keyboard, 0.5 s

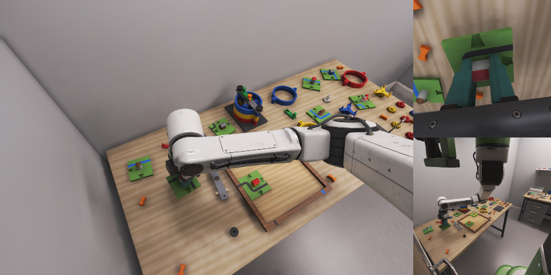R -70 572 258, -11 99 -6, 53 0 -85, 22. Base. Head -41 54. Camera 658, 0 81 59, 100 0 0

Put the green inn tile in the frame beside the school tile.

> d110 r8 s24 q17 x7
